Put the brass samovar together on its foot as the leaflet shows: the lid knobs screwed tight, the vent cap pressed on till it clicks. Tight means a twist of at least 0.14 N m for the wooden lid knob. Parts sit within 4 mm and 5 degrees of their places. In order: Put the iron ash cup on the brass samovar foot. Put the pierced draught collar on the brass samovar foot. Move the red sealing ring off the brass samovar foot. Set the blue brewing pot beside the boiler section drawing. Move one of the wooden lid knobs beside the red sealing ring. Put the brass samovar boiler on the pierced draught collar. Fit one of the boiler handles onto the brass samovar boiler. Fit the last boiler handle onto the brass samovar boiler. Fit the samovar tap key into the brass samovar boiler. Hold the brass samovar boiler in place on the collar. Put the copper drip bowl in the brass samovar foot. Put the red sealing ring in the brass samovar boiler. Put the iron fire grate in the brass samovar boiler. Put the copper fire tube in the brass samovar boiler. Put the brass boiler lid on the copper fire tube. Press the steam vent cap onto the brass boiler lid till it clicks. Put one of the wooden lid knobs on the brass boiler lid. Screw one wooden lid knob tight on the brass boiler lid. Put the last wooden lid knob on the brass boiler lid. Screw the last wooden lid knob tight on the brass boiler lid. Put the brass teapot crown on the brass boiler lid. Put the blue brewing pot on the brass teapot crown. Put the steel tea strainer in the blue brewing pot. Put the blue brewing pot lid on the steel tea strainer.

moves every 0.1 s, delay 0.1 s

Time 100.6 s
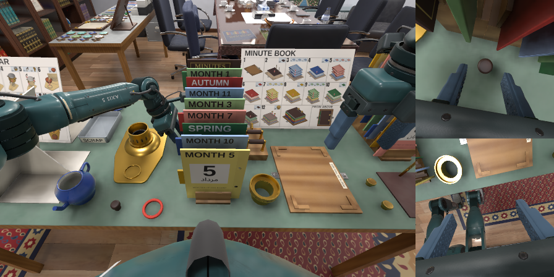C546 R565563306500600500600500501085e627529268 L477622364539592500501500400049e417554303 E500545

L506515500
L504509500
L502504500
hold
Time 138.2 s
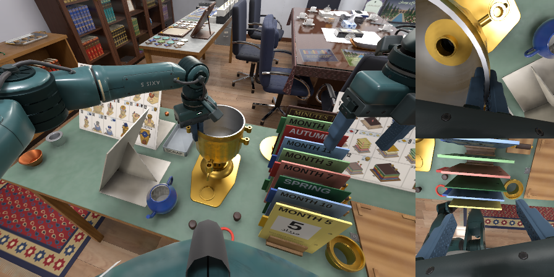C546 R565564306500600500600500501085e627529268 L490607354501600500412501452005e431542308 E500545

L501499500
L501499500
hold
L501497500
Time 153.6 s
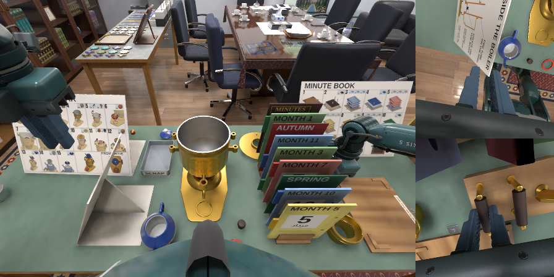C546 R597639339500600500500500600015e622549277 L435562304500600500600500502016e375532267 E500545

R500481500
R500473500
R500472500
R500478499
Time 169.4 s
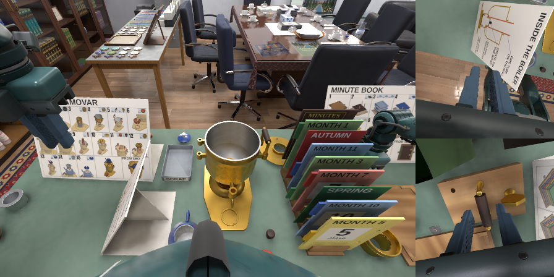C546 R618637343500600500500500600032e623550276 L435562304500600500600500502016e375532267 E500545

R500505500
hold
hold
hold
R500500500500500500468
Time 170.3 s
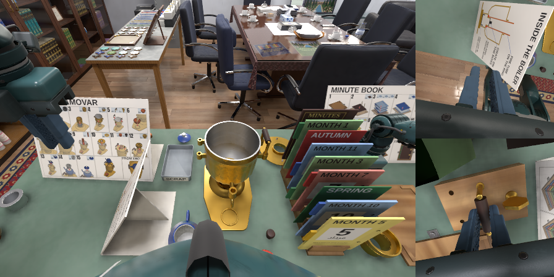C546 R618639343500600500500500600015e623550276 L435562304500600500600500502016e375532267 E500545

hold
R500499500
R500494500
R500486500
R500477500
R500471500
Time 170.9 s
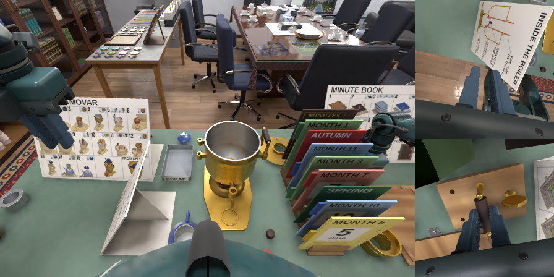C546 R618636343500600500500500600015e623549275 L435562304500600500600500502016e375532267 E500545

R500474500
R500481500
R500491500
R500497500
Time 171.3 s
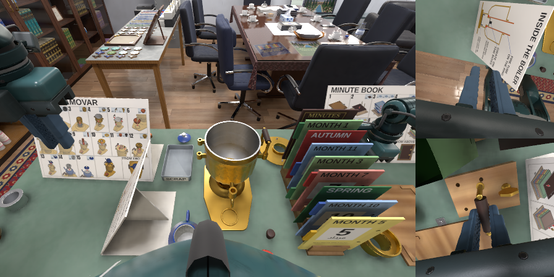C546 R618626343500600500500500600015e625545273 L435562304500600500600500502016e375532267 E500545

hold
hold
R501497500500496500500
R502494501500492500500
R503490502500487500500
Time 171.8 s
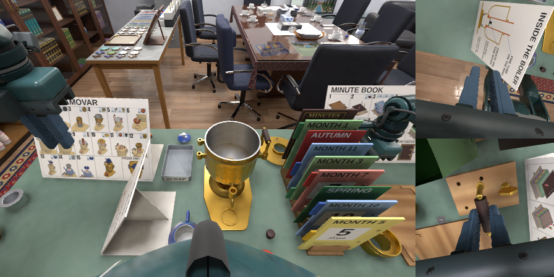C546 R619625343500600500498500600015e625545273 L435562304500600500600500502016e375532267 E500545

R503488502500484500500
R504487503500482500500
R504486503500481500500
R504486502500481500500
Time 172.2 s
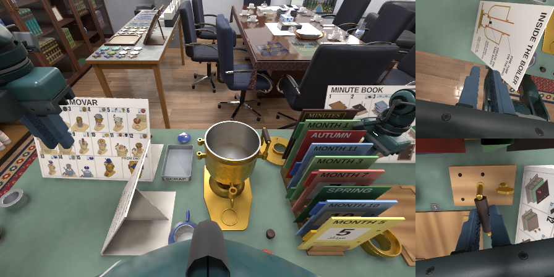C546 R620620344500600500476500597015e626544273 L435562304500600500600500502016e375532267 E500545

R505486502500482500500
R505486503500481500500
R504486503500481500500
R503487502500481499500
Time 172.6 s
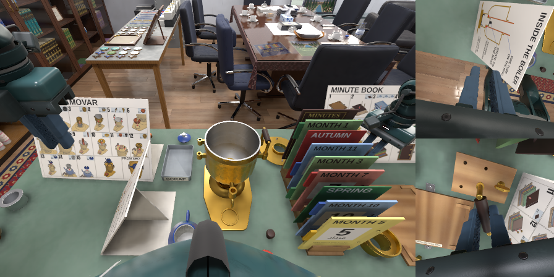C546 R622613346500600500447500585015e626542273 L435562304500600500600500502016e375532267 E500545

R504487502500481499500
R504487503500482500500
R504486503500482500500
R504486502500481500500
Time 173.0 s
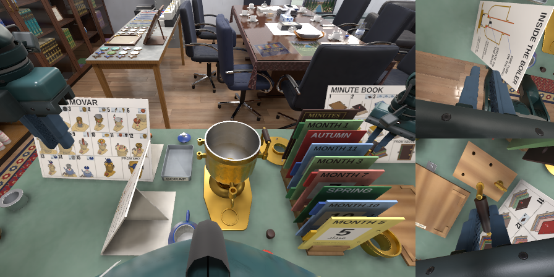C546 R624608347500600500428500569015e625541273 L435562304500600500600500502016e375532267 E500545

R504486502500481500500e498493502
R504487503500481500500
R504487503500481500500
R503487503500481500500
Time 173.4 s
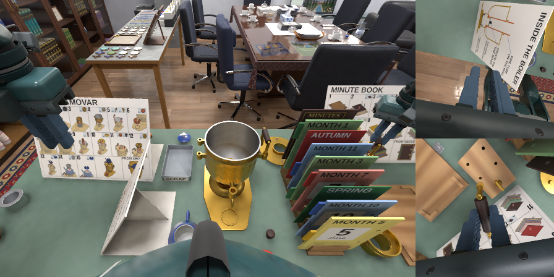C546 R625602348500600500411500546015e625539274 L435562304500600500600500502016e375532267 E500545

R502487504500482500500
R501487505500482500500
R500487505500481500500
R500487505500481500500
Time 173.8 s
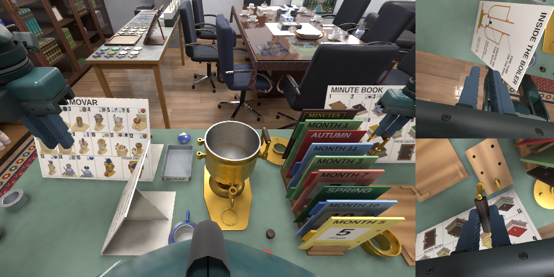C546 R626597350500600500402500520015e624537275 L435562304500600500600500502016e375532267 E500545

R499488505500481500500
R498488505500481500500
R497488506500481500500
R497488507500482500500
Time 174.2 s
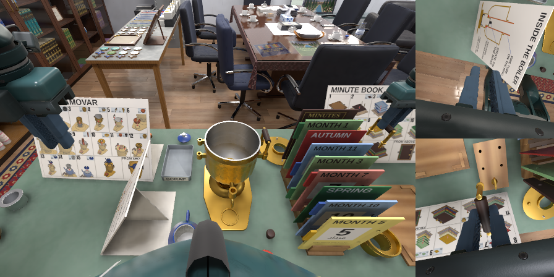C546 R626592352500600500400500492015e623536277 L435562304500600500600500502016e375532267 E500545

R496488507500481500500
R495489507500481499500
R494489508500481499500
R492489509500482500500
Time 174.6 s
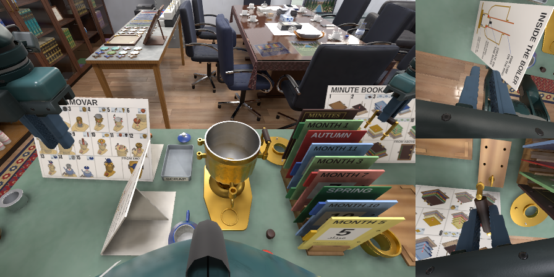C546 R624587355500600500407500464015e620534280 L435562304500600500600500502016e375532267 E500545

R492489509500482500500
R491489509501481500500
R490489510501481500500
R489490510500481500500
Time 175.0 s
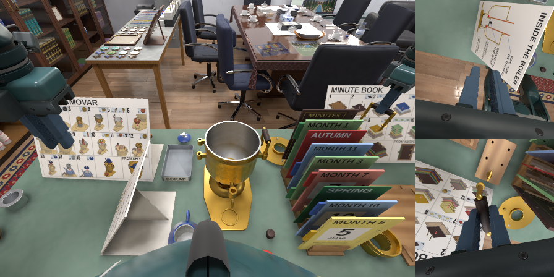C546 R621582359500600500420500440015e617533284 L435562304500600500600500502016e375532267 E500545

R489490511500482500500
R488490511500481500500
R487490510500481500500
R486491509500481500500
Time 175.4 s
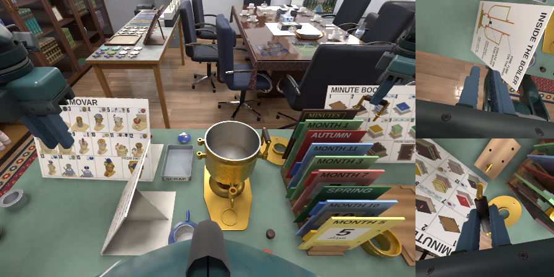C546 R616578363500600500440500420015e612531289 L435562304500600500600500502016e375532267 E500545

R486491509500482500500
R484491509500481500500
R483491508500481500500
R482492507500481500500
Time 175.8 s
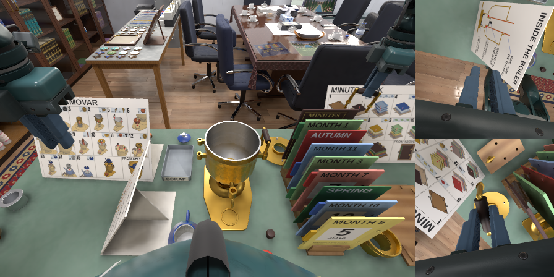C546 R610574367500600500465500406015e607529293 L435562304500600500600500502016e375532267 E500545

R481493506500482500500
R478493505500482500500e491493506
R476493504500481500500
R473494502500481500500
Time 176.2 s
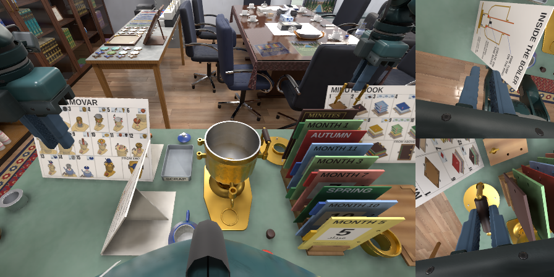C546 R601571370500600500492500400015e603527296 L435562304500600500600500502016e375532267 E500545

R470495500500481500500
R467496499500482500500
R465497497500482500500
R464497496500481500500
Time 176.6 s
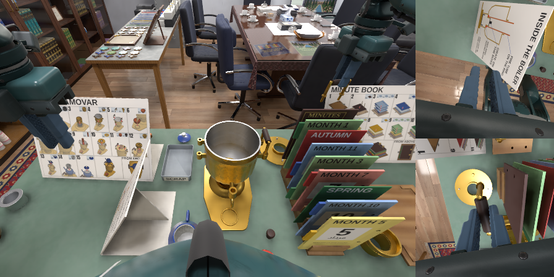C546 R589569370500600500520500402015e601525297 L435562304500600500600500502016e375532267 E500545

R463497496500481500500
R462497497500481500500
R462498497500482501500
R463498496500482501500
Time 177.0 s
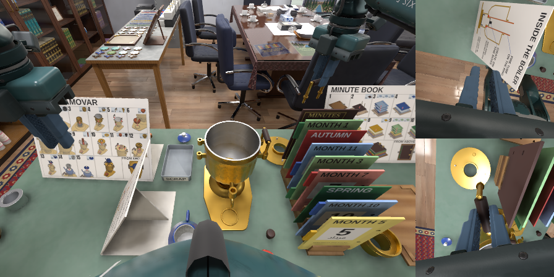C546 R573567368501600500547500412015e598525299 L435562304500600500600500502016e375532267 E500545

R463498496500481500500
R462497496500481500500
R462498496500481500500
R463498496500481500500
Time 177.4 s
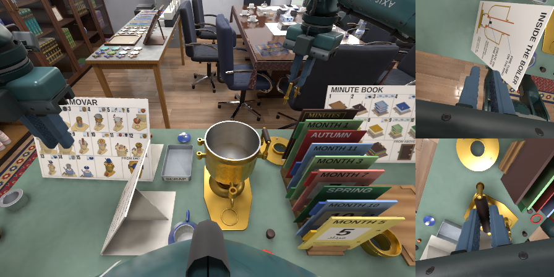C546 R555566366500600500572500430015e591524302 L435562304500600500600500502016e375532267 E500545

R462499495500482500500
R460501493500482500500
R458503490500481500500e481496507
R456506487500482500500
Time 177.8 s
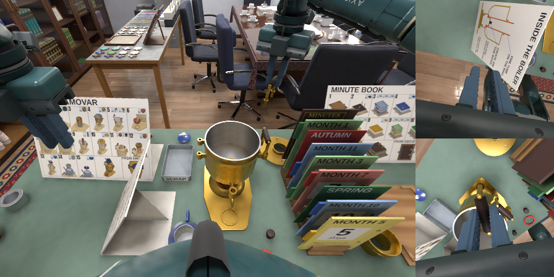C546 R541566363500600500586500449015e585524305 L435562304500600500600500502016e375532267 E500545

R454508484500483500500
R453511481500483500500
R453514479500484500500
R453516478500485500500
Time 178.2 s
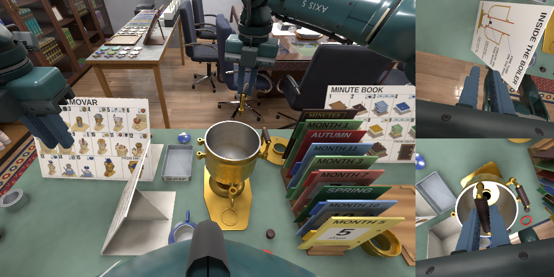C546 R521570356500600500597500474015e577524307 L435562304500600500600500502016e375532267 E500545

R453516477500485501500
R453516477500485501500
R456518478500486500500
R469523487
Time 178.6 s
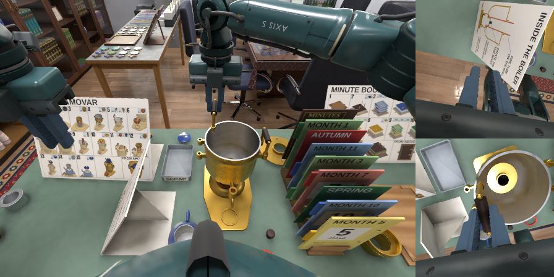C546 R501577346500600500600500496015e566527310 L435562304500600500600500502016e375532267 E500545

R485528496500499499500
R496525501500502500500
R501518501500502500500
R501509501
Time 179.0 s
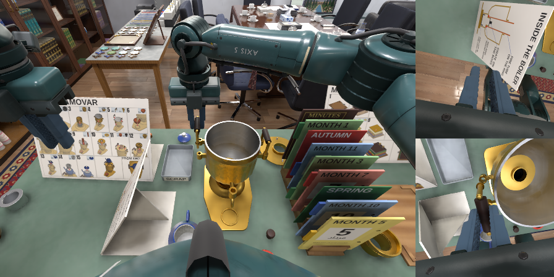C546 R492587343501600500600499502015e560532311 L435562304500600500600500502016e375532267 E500545

hold
R500500500
hold
R501500500
R501501500
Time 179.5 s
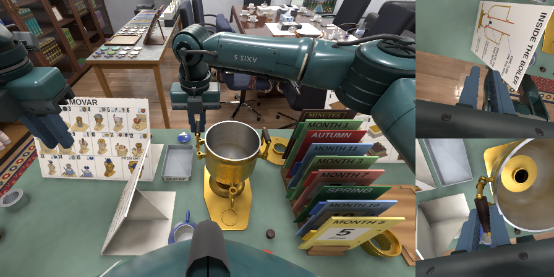C546 R493589343501600500600499501015e560533311 L435562304500600500600500502016e375532267 E500545

R502502500
R502502499501500500500
R502502499
R501503500
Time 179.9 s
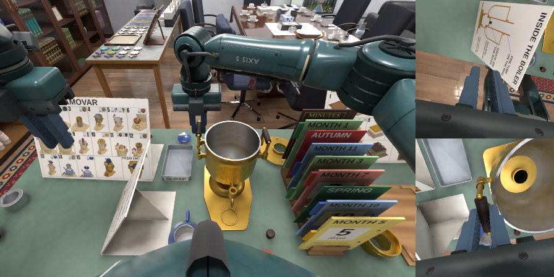C546 R493590343501600501600499501015e561533311 L435562304500600500600500502016e375532267 E500545

R500503501
R500504500
R500505500
R500505500
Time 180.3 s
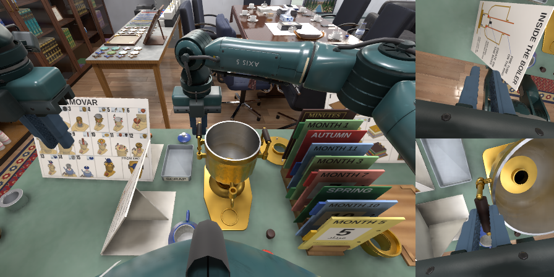C546 R494592343500600501600499501015e561534311 L435562304500600500600500502016e375532267 E500545

R500503500
hold
hold
hold
R500502500
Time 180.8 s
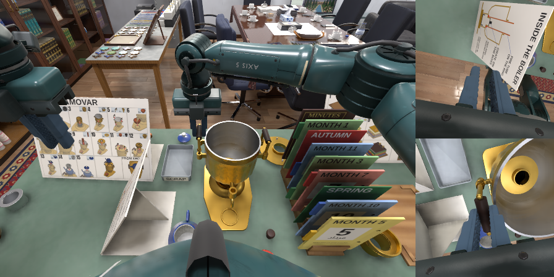C546 R494593343501600501600499501015e561535311 L435562304500600500600500502016e375532267 E500545

R500504500
R501506500
R500506500
R500506501
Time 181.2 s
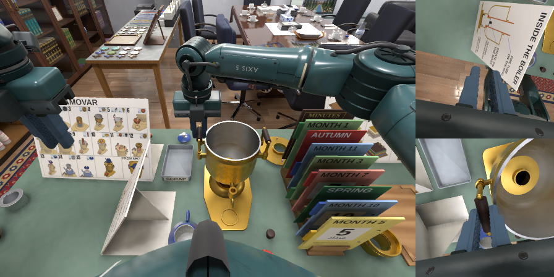C546 R494595343500600501600500501015e561536311 L435562304500600500600500502016e375532267 E500545

R500505501
hold
hold
R500501500501501500514
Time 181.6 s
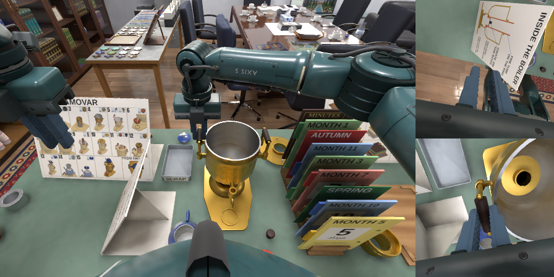C546 R494596343500600501600500501015e561537311 L435562304500600500600500502016e375532267 E500545

hold
R500500500500500500500
hold
R500500500
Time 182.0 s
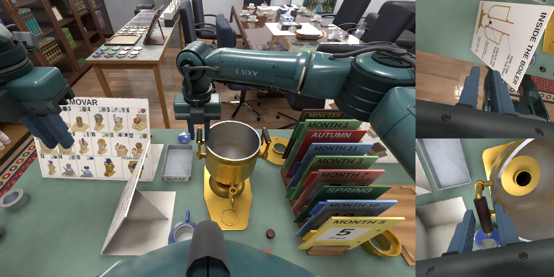C546 R494597343501600501600499500029e561537311 L435562304500600500600500502016e375532267 E500545

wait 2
R500496500
R500491500
R500483500
R500480500
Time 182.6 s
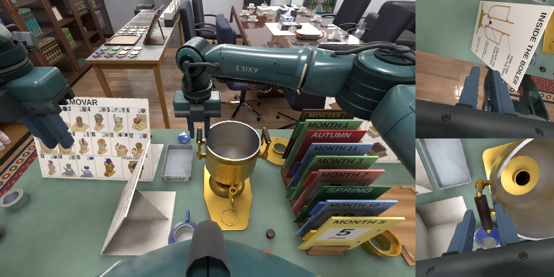C546 R494594343500600501600500500029e561536311 L435562304500600500600500502016e375532267 E500545

R500482500
R500488500
R500494499
hold
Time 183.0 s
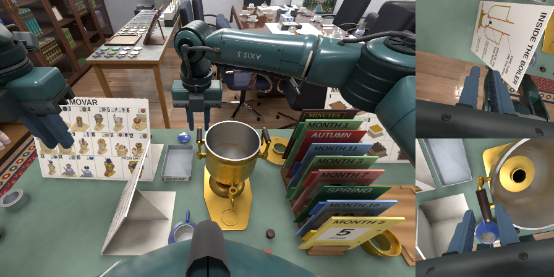C546 R494587343501600501600499501029e561532311 L435562304500600500600500502016e375532267 E500545

R500500500
hold
R501500500
R506498500
R513495500
R526489500
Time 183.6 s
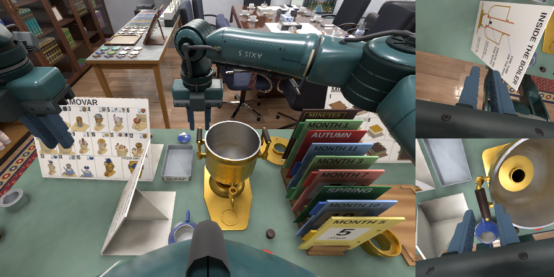C546 R496587343501600501600499500029e564532311 L435562304500600500600500502016e375532267 E500545

R538484500500500500503
R546481500
R549480500499500500497
R551479500e541490485
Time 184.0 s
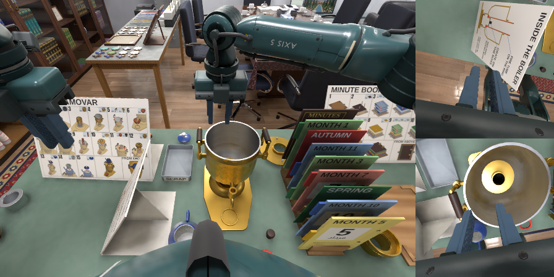C546 R509581343500600501600500500032e576529309 L435562304500600500600500502016e375532267 E500545

R552481499e539490483
R552483499
R552485500
R553488501
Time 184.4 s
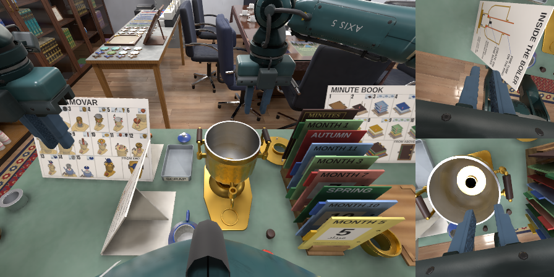C546 R531573343500600501600500500027e593526302 L435562304500600500600500502016e375532267 E500545

R554491500499500500500
R555494499
R555496500
R555498500
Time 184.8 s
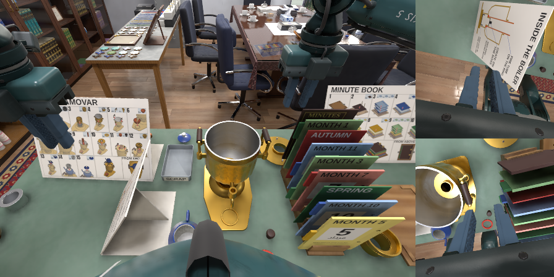C546 R554568343500600500600500500027e607527292 L435562304500600500600500502016e375532267 E500545

R554499500e523502476
R550500500e519501478
R545500500500500500503
R533500500
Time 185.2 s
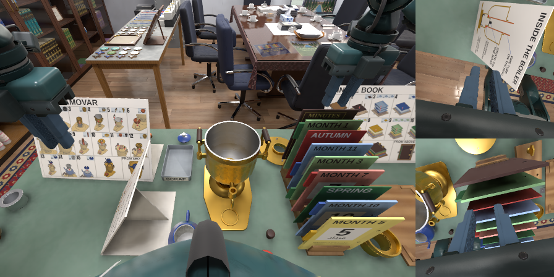C546 R579568344500600500600500500027e619528281 L435562304500600500600500502016e375532267 E500545

R521500500
R510500500500501500496
hold
hold
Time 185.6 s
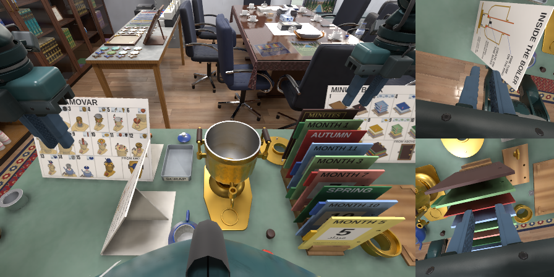C546 R587568344500600500600500500027e621529279 L435562304500600500600500502016e375532267 E500545

hold
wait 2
B500498500
B500493500
B500486500
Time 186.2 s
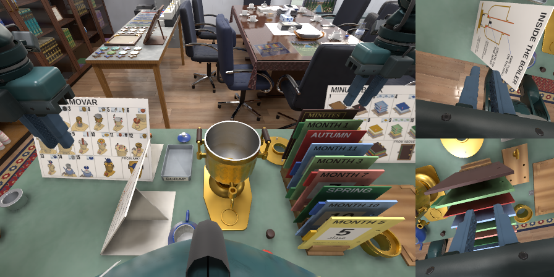C546 R587568344500600500600500500026e621529279 L435562304500600500600500502016e375532267 E500545

B500479500
B500473499
B501469499
B501467500
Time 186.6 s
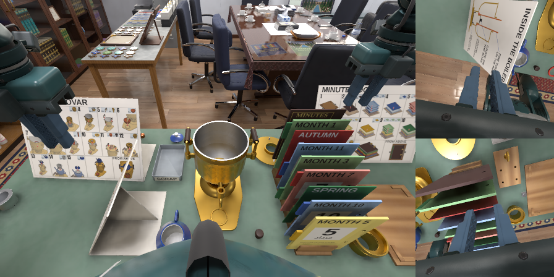C546 R587568344500600500600500500026e621529279 L435562304500600500600500502016e375532267 E500545

B501467500
B500468500
B500471499
B500476499
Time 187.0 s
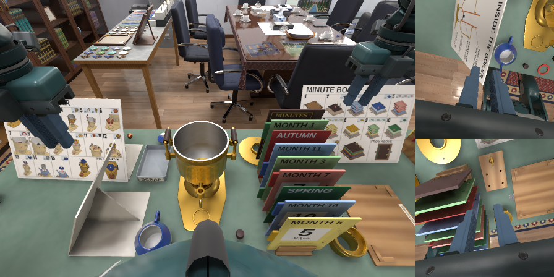C546 R587568344500600500600500500026e619529279 L435562304500600500600500502016e373532267 E500545

B500483500
B500489500
hold
hold
